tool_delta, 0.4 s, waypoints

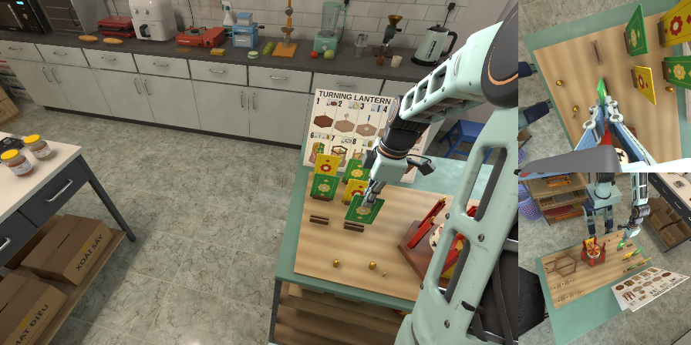R 304 558 445, 0 100 0, 24 0 97, 3. Base. Camera 720, 0 71 71, 100 0 0

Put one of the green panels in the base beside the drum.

R399518389500500500497 B500500500
